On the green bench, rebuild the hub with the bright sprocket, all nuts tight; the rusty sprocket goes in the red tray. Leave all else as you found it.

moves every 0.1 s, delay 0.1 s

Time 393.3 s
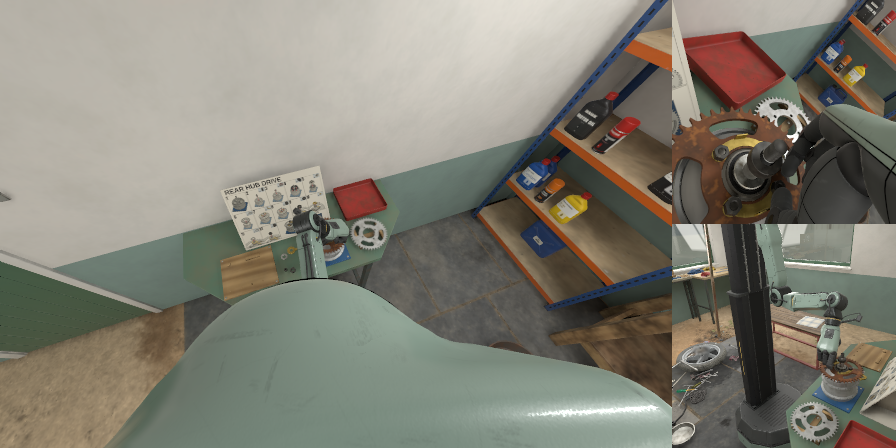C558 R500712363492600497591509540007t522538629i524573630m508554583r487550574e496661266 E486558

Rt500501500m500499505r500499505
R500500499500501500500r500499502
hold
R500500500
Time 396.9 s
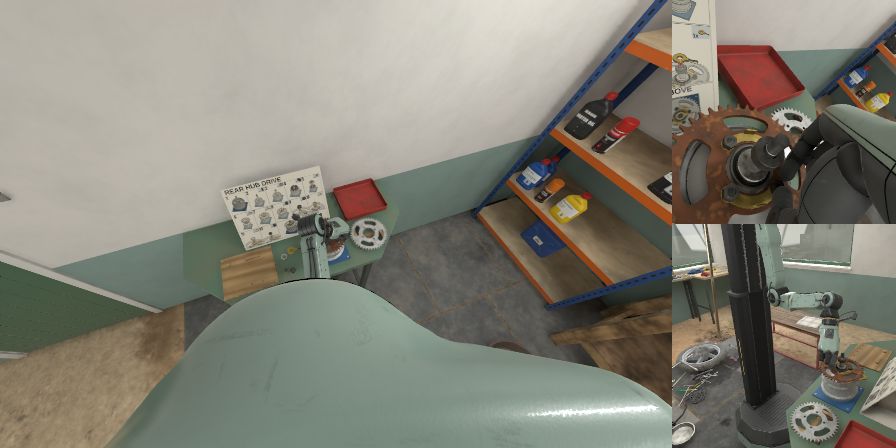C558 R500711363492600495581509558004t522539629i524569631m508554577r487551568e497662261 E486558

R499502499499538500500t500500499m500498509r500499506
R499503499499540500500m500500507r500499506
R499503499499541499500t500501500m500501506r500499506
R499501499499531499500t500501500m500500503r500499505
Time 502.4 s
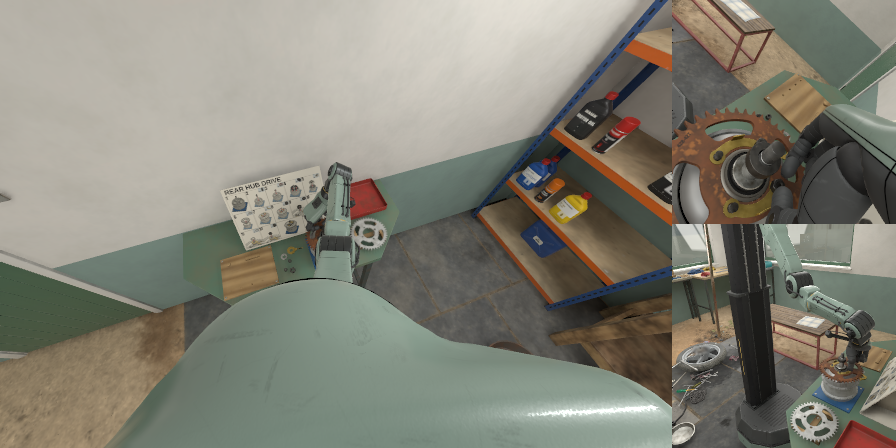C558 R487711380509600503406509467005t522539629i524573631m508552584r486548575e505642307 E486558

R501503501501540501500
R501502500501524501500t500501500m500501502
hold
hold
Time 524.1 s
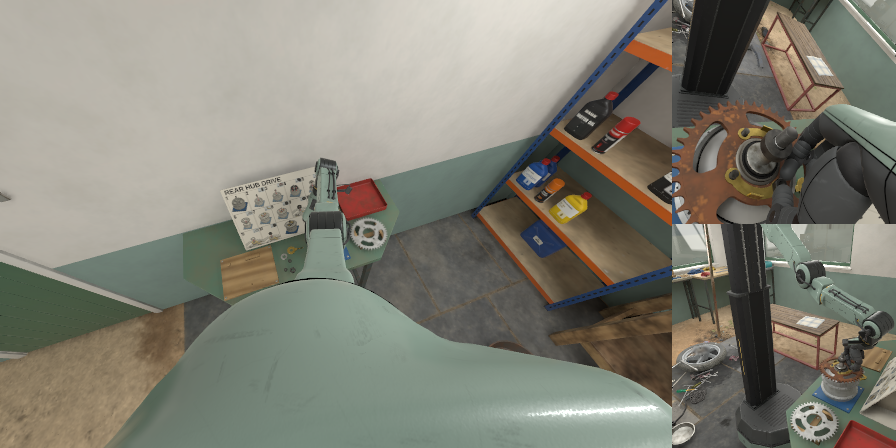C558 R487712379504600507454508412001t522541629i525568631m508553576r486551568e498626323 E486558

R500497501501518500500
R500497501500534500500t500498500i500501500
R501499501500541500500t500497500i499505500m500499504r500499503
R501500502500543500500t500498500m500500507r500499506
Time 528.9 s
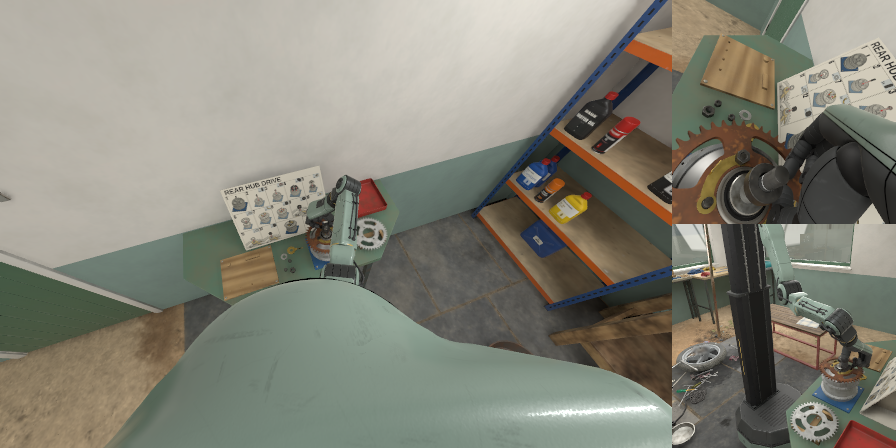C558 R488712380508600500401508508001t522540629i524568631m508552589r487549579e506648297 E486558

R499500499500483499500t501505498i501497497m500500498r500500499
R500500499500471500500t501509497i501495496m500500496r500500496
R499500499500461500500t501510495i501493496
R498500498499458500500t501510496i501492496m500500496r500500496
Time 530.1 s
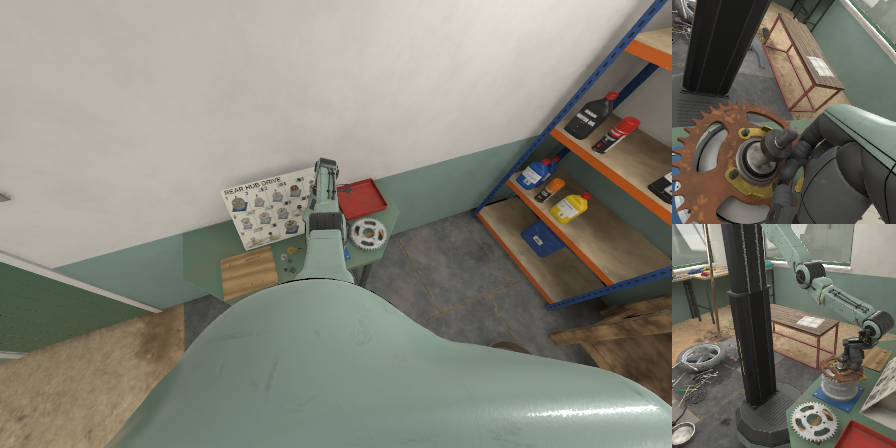C558 R487712379504600507454508411000t523541629i524568630m508553577r486550569e497626323 E486558

R500499500t500504498i501497498m500501500r500501500
R500498500t500499500i500501500m500499501r500499502
R499497500501513500500
R500497501501530500500i500501500m500499501
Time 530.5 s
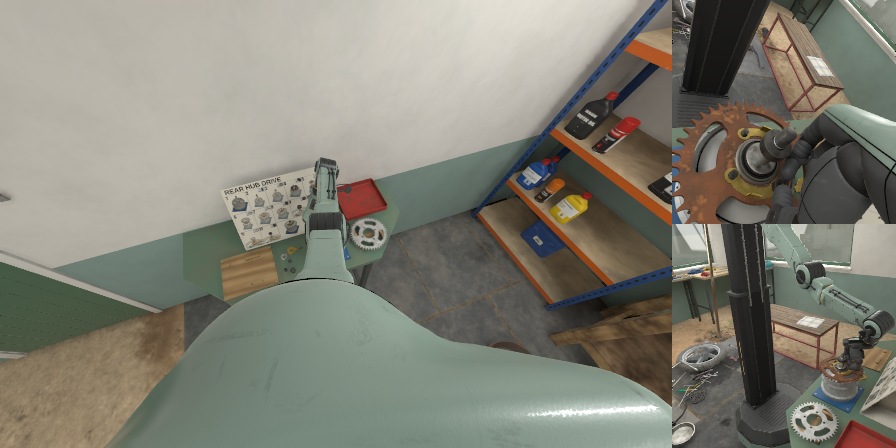C558 R487711379504600507447509415001t523541629i525569630m508553577r487550570e499628321 E486558

R502499501500540500500t500497500i499504500m500499504r500499503
R502500502500544500500t500498500i499504500m500500507r500499506
R501501502500544500500m500500507r500499507
R501502502500544501500t500500499m500501507r500500506
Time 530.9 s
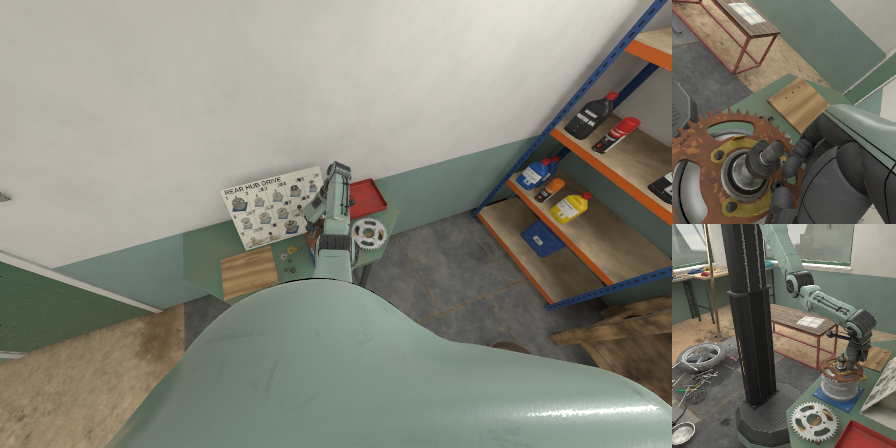C558 R487711380509600503408509463005t523539629i524573630m508552584r487548575e504640309 E486558

R501504501501544501500m500500505
R501504500501536500500t500501500r500500502
R501501500501518500500m500500502
Rr500500501
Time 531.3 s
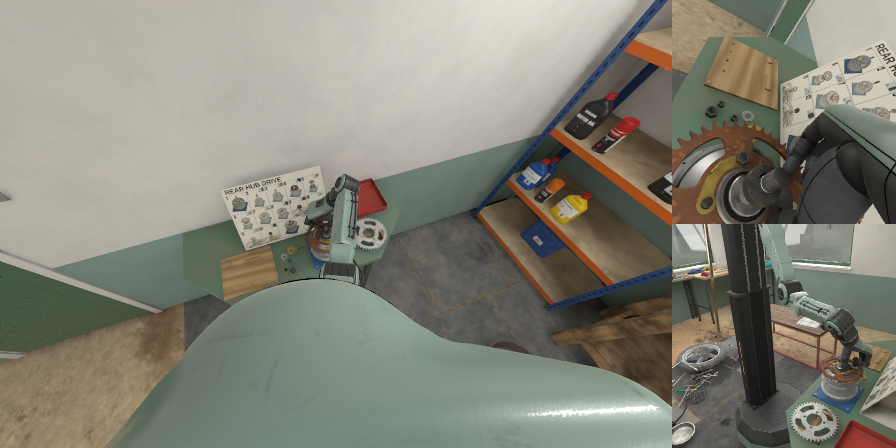C558 R488712380509600499401509511004t523539629i524573631m508552589r487548579e506649297 E486558

R500501501
hold
hold
hold
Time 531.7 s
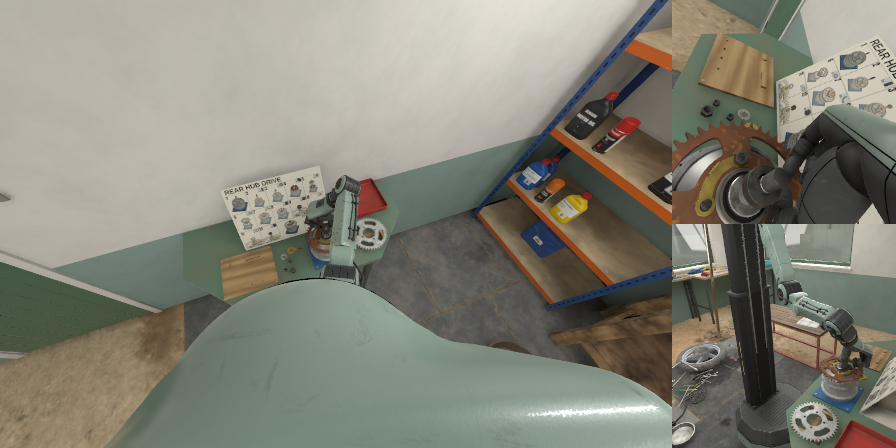C558 R488712380509600499401509511004t523539629i524573631m508552589r487549580e506649296 E486558

R500499499
hold
hold
Rt499501500i500499500
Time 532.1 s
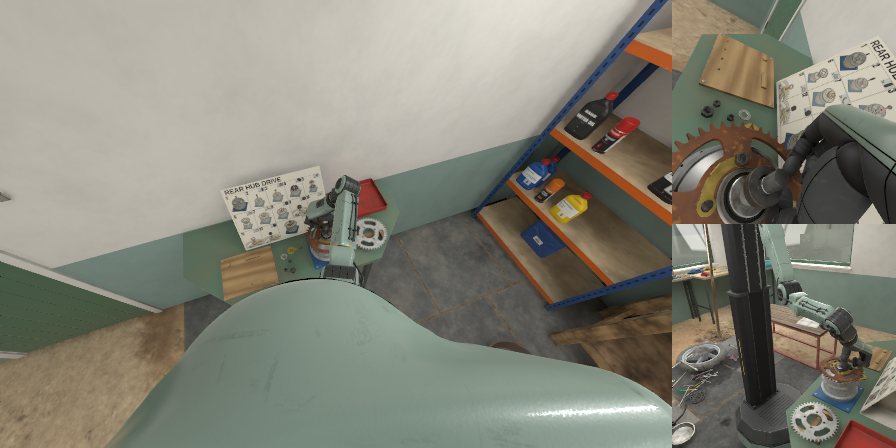C558 R488712380509600499401509511004t523539629i524573631m508552589r487549580e506649296 E486558

R500500499500499500500t500504500i501495500
R500500499500498500500t500505500
R500500500500497500500t500499500i500495500
R499500500500493500500t500499499i500495500
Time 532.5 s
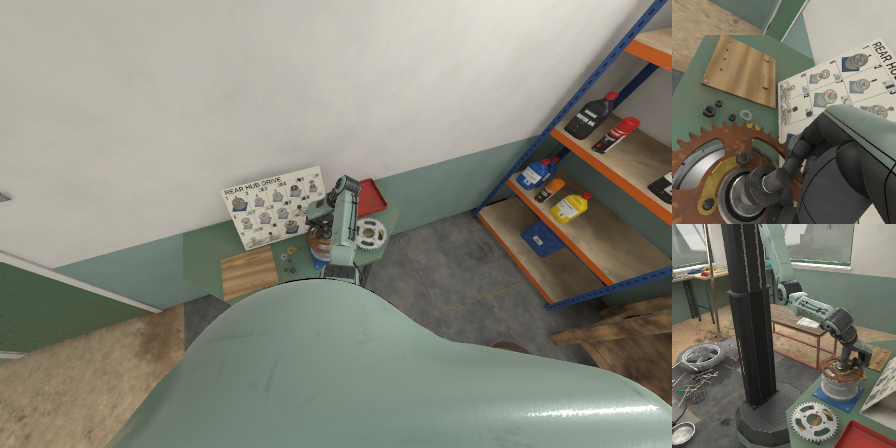C558 R488712380509600500401509508000t522541630i524569631m508552589r487549580e506649297 E486558

R499500500500486500500t500502498i500498499
R499500499500473500500t501507497i501496497m500500497r500500497
R499500499500462500500t501510495i501494495m500499496r500500496
R498500499499458500500t501510496i501493496
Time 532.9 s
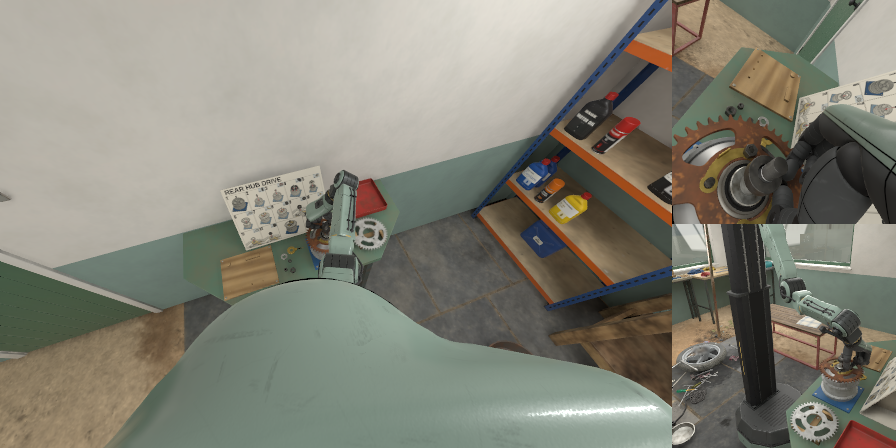C558 R487712380508600504405509470000t522541629i524568631m508552587r487549577e505642307 E486558

R498500498499457500500t501510496i502492496m500500496r500500497
R498499498500457500500m500500496r500500497
R498500498500458499500m500500496r500500497
R499500498499468499500m500500496r500501497
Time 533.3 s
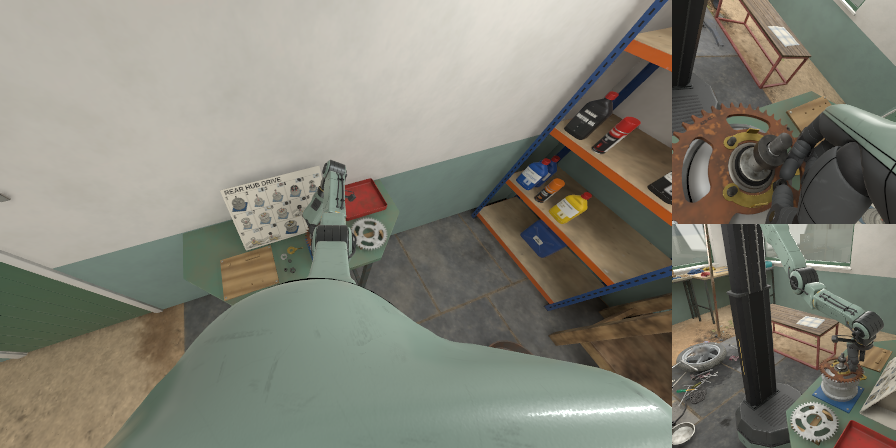C558 R487712379505600508442509419000t523541629i525568631m508552582r487549573e499630320 E486558

R499499499499484500500m500500496r500501497
R499500499
R499500499m500501497r500501497
hold
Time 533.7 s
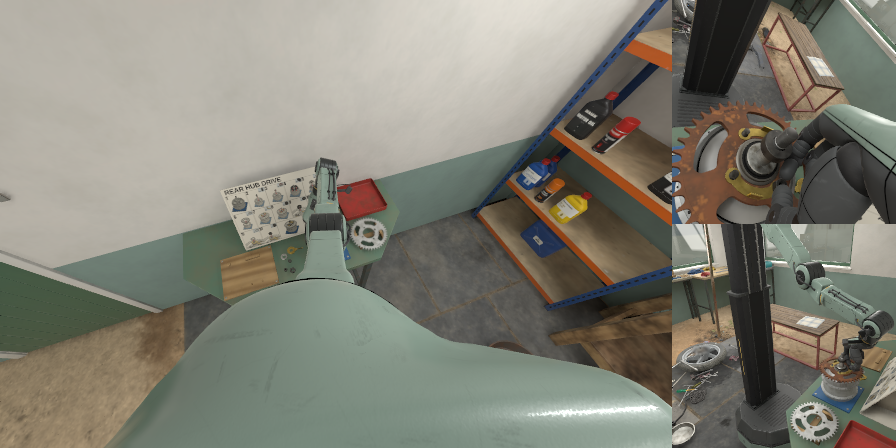C558 R487712379503600508454508411000t523541629i525568631m508552578r487550570e498627322 E486558

R499499499t500505498i500496498m500501500r500500499
R499498499t500501500i500501500m500499502r500499502
R499497500500510500500t500499500
R500497501500527500500i500502500
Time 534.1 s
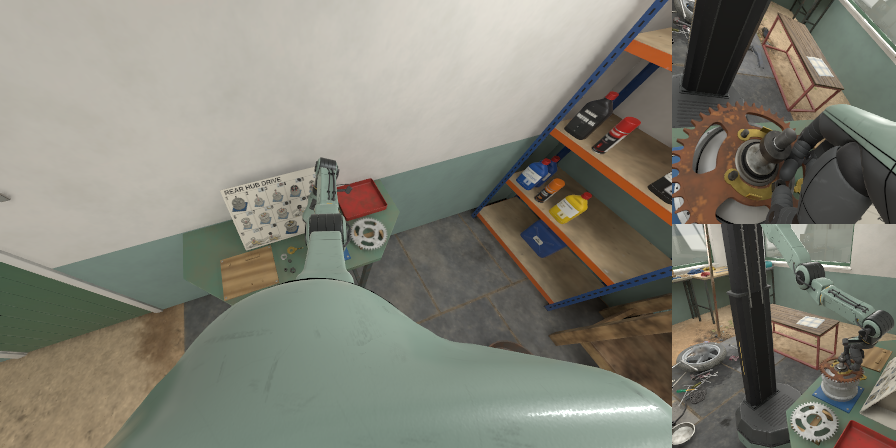C558 R487711379504600507449508414000t523541630i525568631m508552578r487549570e498628321 E486558

R501498501500539499500t500497499i499504500m500500503r500500503
R501500502500543500500i499505500m500500506r500499505
R501501502501544500500t500500499m500500507r500499506
R502502501501544500500m500501507r500499505
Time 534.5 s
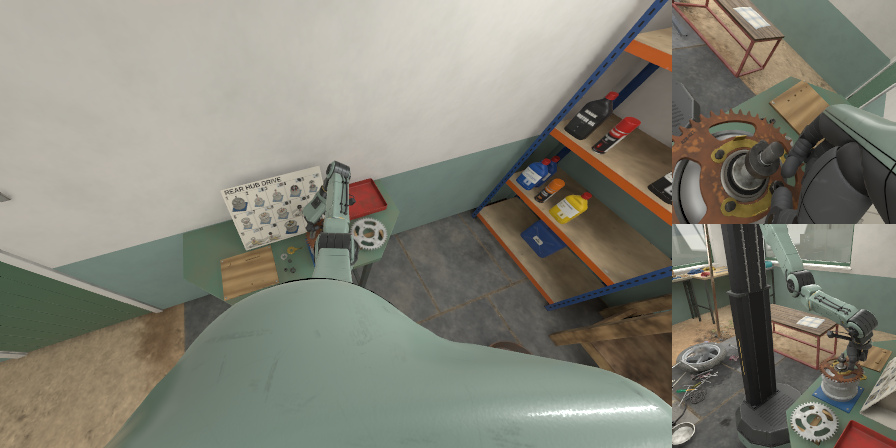C558 R487710380508600503409509460005t523538629i524573631m508551584r487548575e504640310 E486558

R501503501501544501500r500500504
R501503501501538501500m500501503
R501502500500521500500
R501501500500507500500
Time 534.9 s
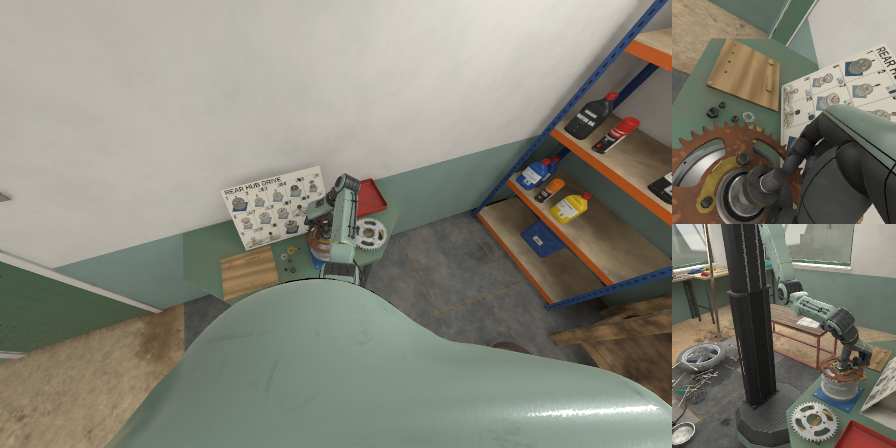C558 R488711380509600499401509511005t523539628i524574631m508553589r487548579e506649297 E486558

R500501501
hold
hold
R500500500501499500500i500499500
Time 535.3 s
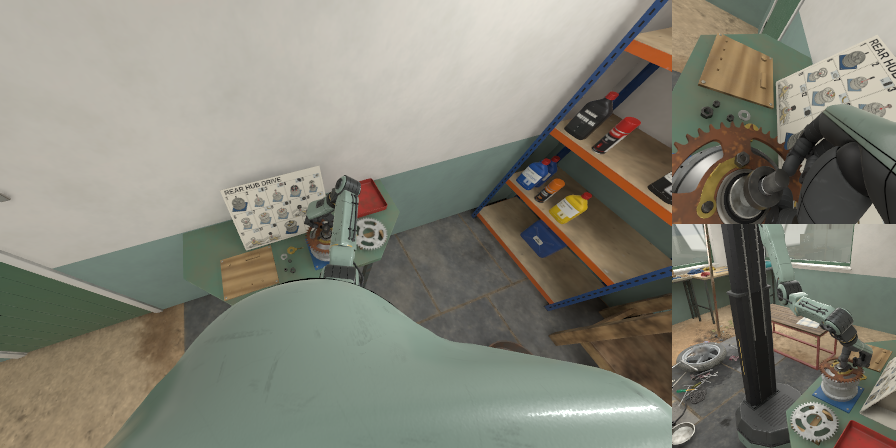C558 R488712380509600499401509512005t523539628i524574631m508553589r487548579e506649296 E486558

R500500500500498500500t500504500i500496500
R500500500500498500500i500495500
R500500500500497500500t499499500i500495500
R499500500500493500500i500495500
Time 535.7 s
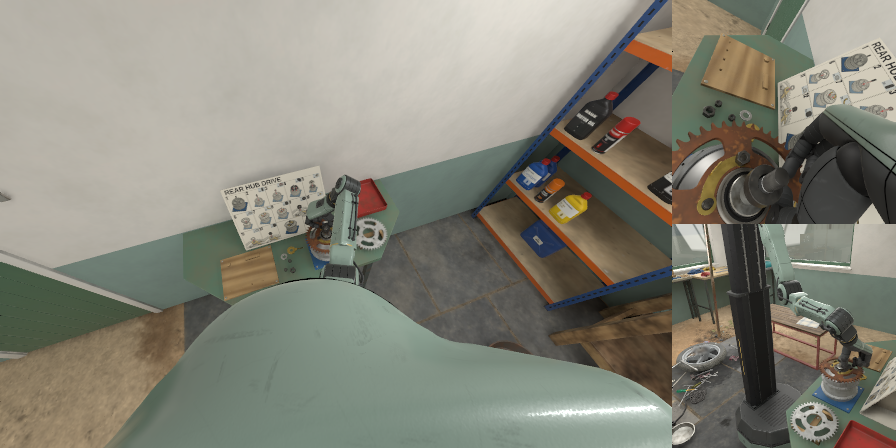C558 R488712380508600500401508508001t522541629i524569631m508553589r487548579e506649297 E486558

R498500500500486500500t500499500i500499500
R499500499500473500500t501504499i501498498m500500499r500500499
R499500499500462500500t501508497i501495496m500500496r500500497
R499500499500458500500t501510496i501493496r500500496
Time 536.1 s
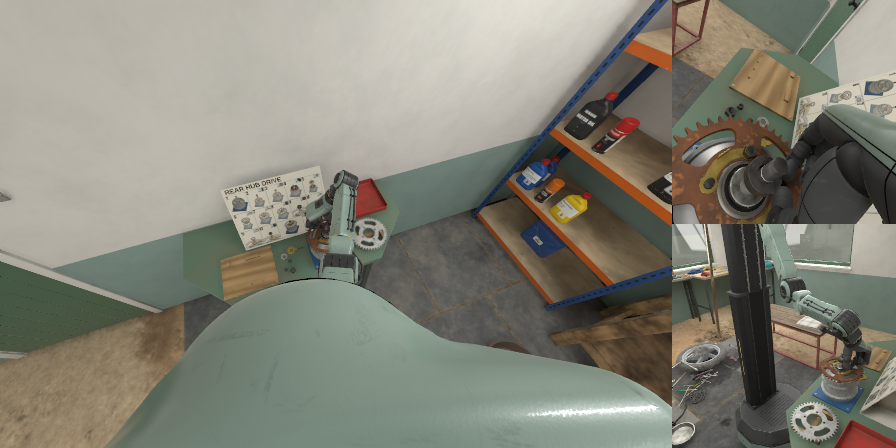C558 R487712380508600503405509471001t522540629i525568630m508553588r487548578e505642307 E486558

R498500498499457500500m500500496
R499499498499457499500t501510495i502492496m500500496r500500497
R499500498500458499500m500500496r500500497
R499500498500467500500m500500496r500500497
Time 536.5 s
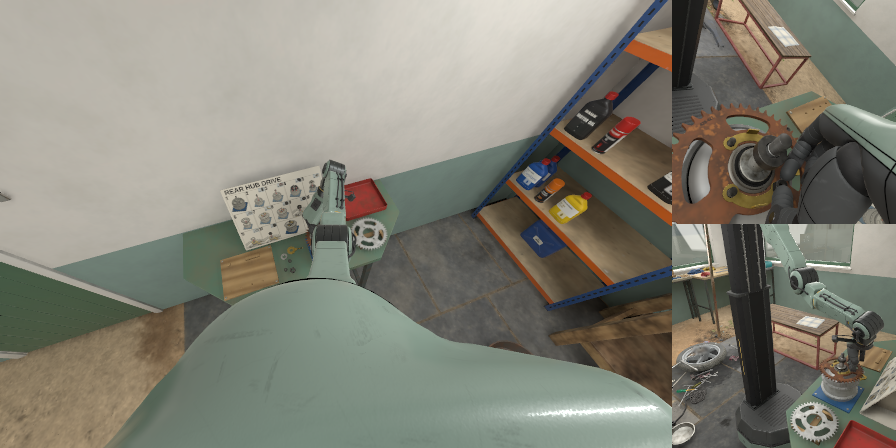C558 R487712379505600508442509419001t523540629i525568630m508553582r487549574e499630320 E486558

R499499499499484500500m500500496r500501497
hold
Rm500500497r500501497
hold
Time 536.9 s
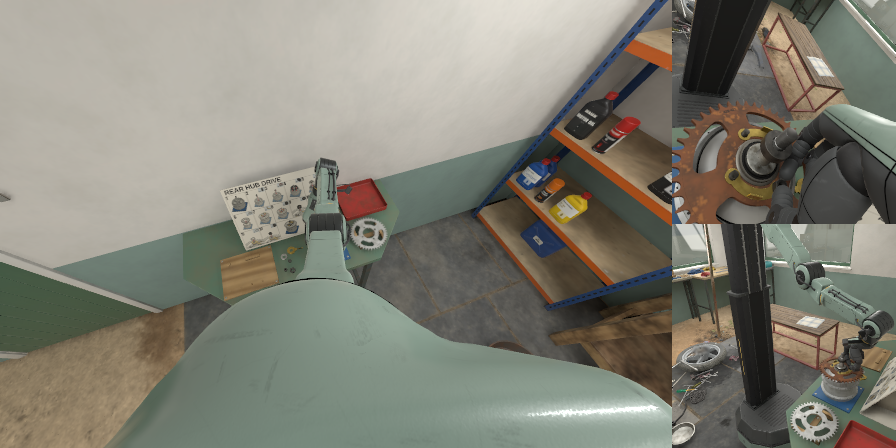C558 R487712379503600507454508412001t523540629i526567630m508553578r487550570e497627322 E486558

Rt500505498i500496498m500500499r500500499
R499498500t500501500i500499500m500500501r500500502
R499497500500510500500t500499500i500501500m500500502
R500497501501527500500
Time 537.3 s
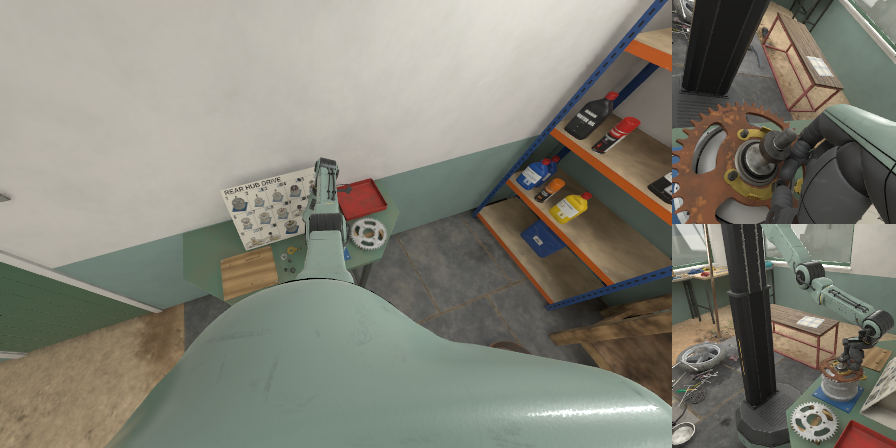C558 R487711379504600507449508414001t523540629i525567630m508553578r487550571e498628321 E486558

R502498501500539500500t500497500i499505500m500500503r500499502
R502499501500542500500i499505500m500499506r500499505
R501501502500543500500t500500499i499504500m500500507r500499506
R501503502500544500500m499500507r500500505
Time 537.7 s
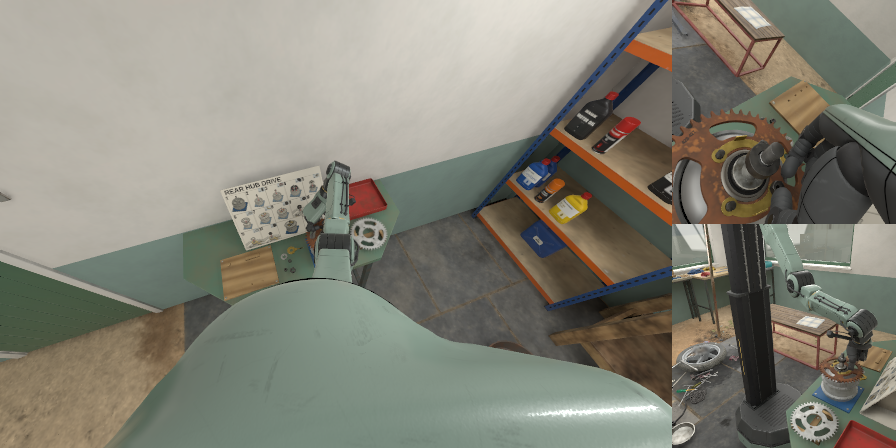C558 R487710380508600503409509460005t523538629i524572630m508552584r487549576e504639310 E486558

R501504501501544500500r500500504
R501503501501538501500t500501500m500500503
R501501500501522501500
hold
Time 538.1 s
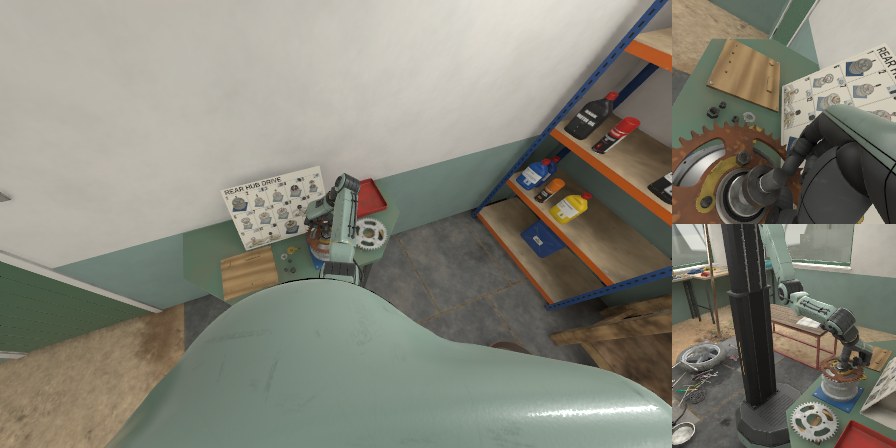C558 R488711380508600499401508511005t523539628i524573630m508552589r487549580e506649297 E486558

hold
R500501501
hold
hold
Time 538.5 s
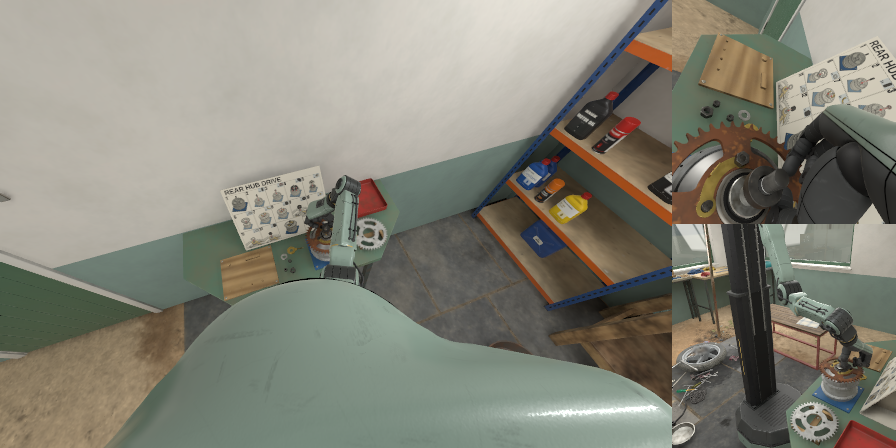C558 R488712380508600499401508511004t523539628i524573630m508552589r487549580e506649296 E486558

Rt500504500i500496500
R500500500500499500500
R500500500500498500500t499504500i500495500
R499500500500498500500t500499500i501495500
